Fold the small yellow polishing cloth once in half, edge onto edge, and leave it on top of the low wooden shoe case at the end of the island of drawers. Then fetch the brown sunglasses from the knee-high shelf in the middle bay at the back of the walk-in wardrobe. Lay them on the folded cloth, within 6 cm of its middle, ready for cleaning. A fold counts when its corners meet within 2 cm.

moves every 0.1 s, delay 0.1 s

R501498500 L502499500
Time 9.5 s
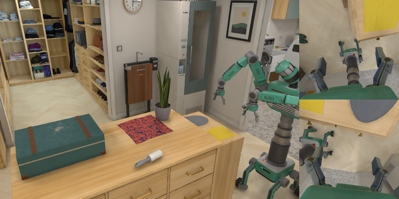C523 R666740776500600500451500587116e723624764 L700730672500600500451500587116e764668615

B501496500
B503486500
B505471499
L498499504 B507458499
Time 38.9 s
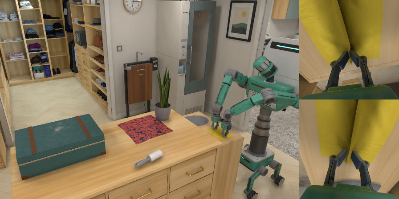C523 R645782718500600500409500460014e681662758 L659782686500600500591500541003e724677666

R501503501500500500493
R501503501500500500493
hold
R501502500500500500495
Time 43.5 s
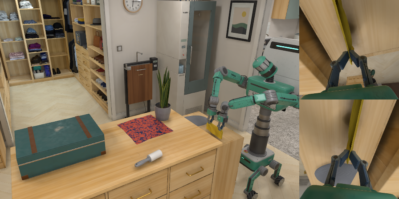C523 R630762712492600497409492459003e664663780 L644761680492600497591508541003e726677660

R503500501499500501500e484522515 L503500501499500501500
R509504504498500503500e493507511 L509504504498500503500
R516507507498500506500e500495504 L516507506497500506500
R520508508497500508500 L520508507496500508500
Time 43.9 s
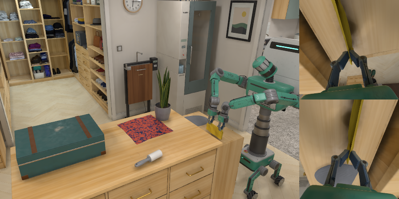C523 R633764713488599494409487460003e658667788 L648763682488599494590514541003e727672659

R520509508496500510500 L520509508496501510500
R519509508495500512500 L520509508495501512500e506480508
R520508507494500514500 L520508508494500513500e505479515
R519508508494500515500e526478474 L519508508493499515500e502478528
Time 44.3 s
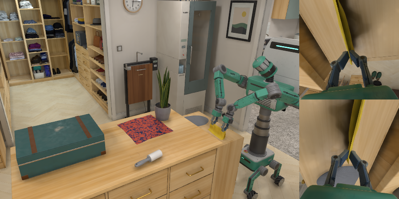C523 R641769717471595487414468461003e666657784 L656768685471595487587532538003e731662663

R518508509494500515500e525485472 L518509507493499516500e499480537
R516509509493501515500e514498478 L517510506493500515500e497490533
R515510507493501516500 L516511506493500514500e495503514
R514510506493500516500 L515512506493500515500e492515496
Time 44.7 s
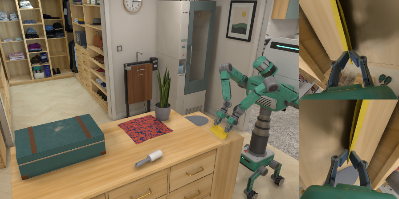C523 R649774721450584478424445465003e672654775 L663773688450584477577555533003e730656675

R514509505492500516500 L514511505493500516500e490522490
R515509505492500516500 L514509506493500517500e489528489
R515508506493500516500 L514509507494500517500e488531491
R514507505494500514500 L513508506494500515500e488530497
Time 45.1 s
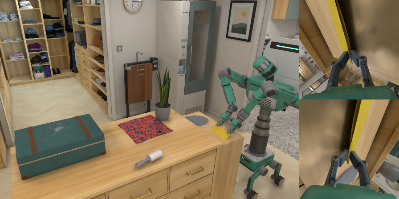C523 R654778723434569470437428471003e670662771 L669777690434569470564572527003e727664672

R512505504495500511500 L511506505495500512500e491525498
R507502503497500507500 L507503503e495516498
hold
L501498500
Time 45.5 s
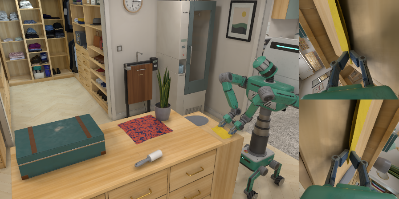C523 R658780724425557466448418476003e671671763 L672780692425558467553582523003e723674671

hold
hold
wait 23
R500497500500500500510 L500497500500500501510
R499496499 L499496499500500501511
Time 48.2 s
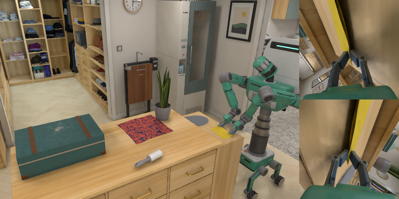C523 R657780724426558466448418476003e671670763 L672780692425558467553582523003e723674671

R499495499 L499495499
R499495499500500500517 L499495499500500500517
R499495499 L499495499
R500495500 L500495500
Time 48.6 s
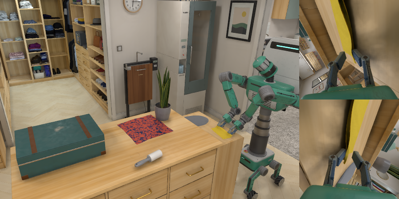C523 R657778724426558466447418476020e671669764 L671778692425558467553582523020e724672671

R507491503 L507491503
R513487506500500499503 L514485506501500498504
R514482506502500496500 L515480506502500494500
R511479505504501492504 L511478504504499490504
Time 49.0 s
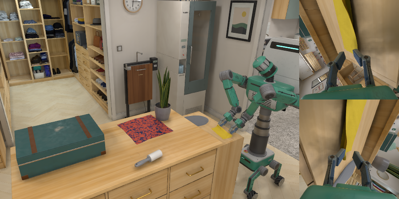C523 R660773726427560467445420475023e672663766 L675773694428561468556579525024e726666670

R508478504505501488500 L508476502507498487500
R506477502505502486504 L508476500509497487504
R506478503503505486500 L510479499509493489500
R507482504500508487500 L512483498510489493500
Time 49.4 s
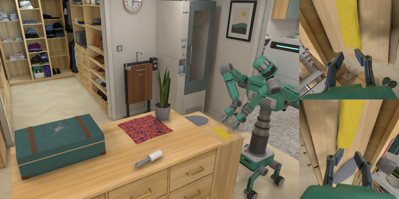C523 R663765727438573473432432472031e674652774 L678764694440575472567566535032e733655666

R507487505498511489500 L513488497510486497500
R507490505497514491505 L513492495509484498505
R507492505496515492500 L513493494508484499500
R506493505495514493503 L513493494508484500503
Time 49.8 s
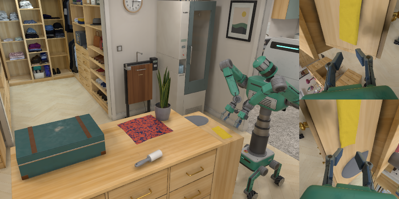C523 R666760729447583482417445492036e674645783 L684759692451583471558555560037e739650661

R506493505495514494500 L514493495508484500500e507500486
R507493505496515494503 L514493495508484500500e507500486
R507493505496514493500 L514493495508484499500e507500487
R506492505495514493500 L513493495508484499505
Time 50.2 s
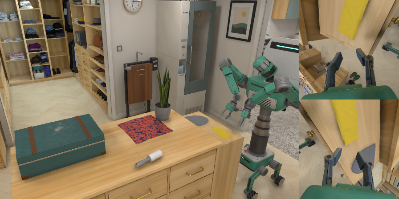C523 R669757731452587487413454514042e673644787 L690757690459586471541546579040e742649655

R506493506495515493500 L513493495508484500500
R507493506496514493505 L513493495508485500500
R507492505496514493500 L514493495508485499500
R507493505496514493500 L514493495508484499505
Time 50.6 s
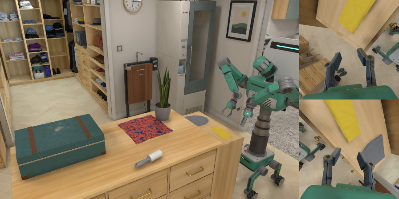C523 R671754734459591490414465536047e672643793 L696754687466590473521535591045e747647649

R507493505495514494500e494502512 L513493496508484500500e510501485
R507493505495515494505e494503513 L513493496508484500503e511502484
R507493506496515493500 L513493495508484500500e511502486
R507492506496514493503 L513493495508484499500e512500486
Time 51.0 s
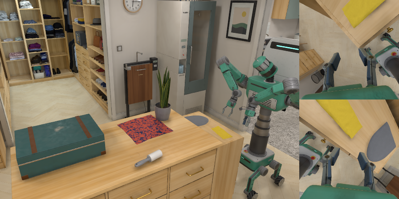C523 R674752736466594492421476557052e670643798 L701752685472593477497523597053e752647643

R507492505495514493500 L514493496508484499500e512501486
R506493505495514493503 L514493496508484500505e513501485
R506493505496514493500 L513493495508484500500e514501485
R507493505496514493500 L513493496508485500500e515501486
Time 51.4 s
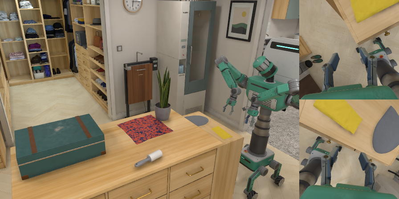C523 R676749738475596492434489574058e669643805 L707749683478596483473511596058e758647637

R507493505496514494500 L513493496508485499500e515502486
R506493505496513494503 L512493496507486499504e514502487
R505495503497510495500 L509494497505489500500
R503496502498506497500 L506496498504493500500
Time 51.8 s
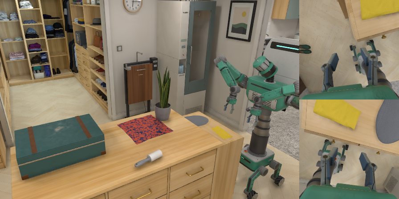C523 R679747740481598490449499586061e668643810 L711747681481598489454501589062e765647632

R502497502499503499500 L504498499502496500500
hold
hold
hold
hold
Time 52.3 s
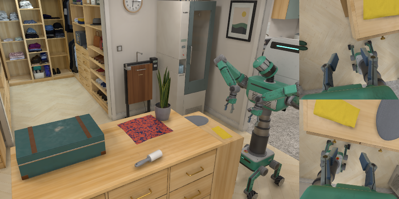C523 R679746740482598490451500587061e668642811 L712746681482598490451500587062e766647631

R501499500
B500497499
B500492499
L500498502 B500486498
B500480496
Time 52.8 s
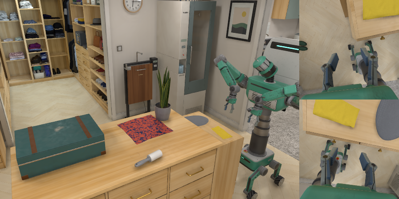C523 R679746741482598490451500587061e668643812 L712747682482598490451500587062e765647632

B500474495
B501468495
B501463494
B500459493
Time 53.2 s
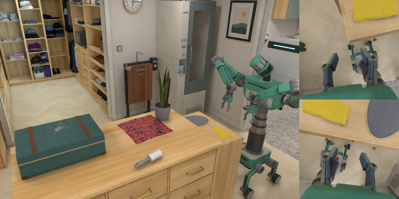C523 R672746754482598490452500588061e661643829 L704746695482598491453500588062e754646646

B500455492
B500451491
B501446490
B501442490
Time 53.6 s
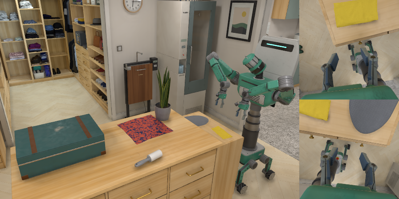C523 R663746772482598491454500589061e655643844 L694746712481598491455500589062e745646660

B500438489
B500436488
B500433488
B500432488
